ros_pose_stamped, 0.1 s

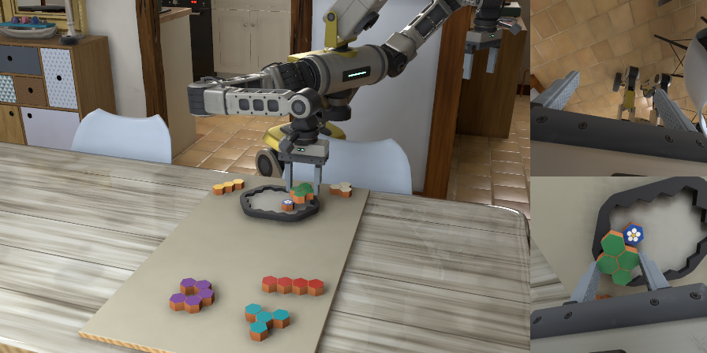R 355 -425 73, 0 0 -100, -83 -56 0, 56. L 352 265 249, 0 0 -100, 0 -100 0, 110. Base. Camera 1271 -1246 645, -72 56 -40, 61 79 -1
right_pose: {position: {x: 0.3546, y: -0.4252, z: 0.0725}, orientation: {x: 0.883, y: -0.470, z: 0.001, w: 0.001}}
right_gripper: {position: 0.0562}
left_pose: {position: {x: 0.3518, y: 0.2647, z: 0.2490}, orientation: {x: -1.000, y: -0.001, z: 0.000, w: 0.000}}
left_gripper: {position: 0.1100}
base: {forward: 0.0000, left: 0.0000, turn_left: 0.000}

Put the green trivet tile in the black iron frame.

right_pose: {position: {x: 0.3546, y: -0.4252, z: 0.0694}, orientation: {x: 0.883, y: -0.470, z: 0.001, w: 0.001}}
right_gripper: {position: 0.0462}
